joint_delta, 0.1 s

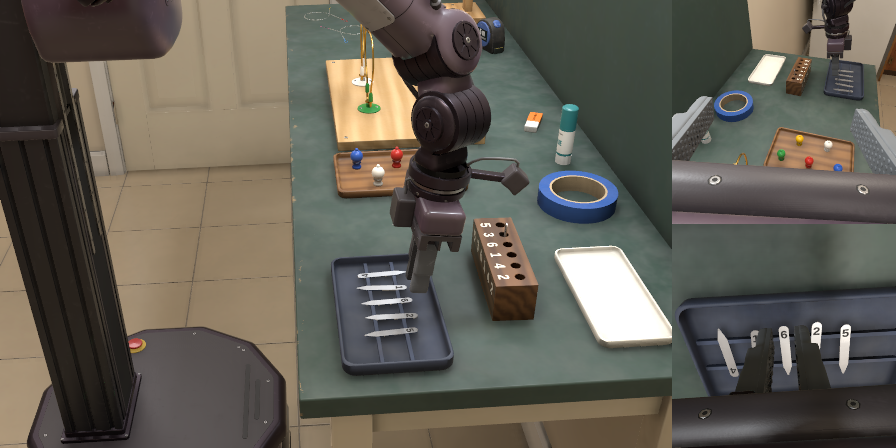R joints -50 137 8 94 -44 30 -54, 444 -431 45, -14 -1 -99, 4 -100 0, 16. L joints 32 51 -10 119 -64 18 -119, 480 84 313, 25 -92 -29, -97 -24 -9, 110. Torso joints 711. Camera 308 -1204 615, 4 84 -53, 100 -6 -2

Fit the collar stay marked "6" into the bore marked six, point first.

R481495503501512484505500
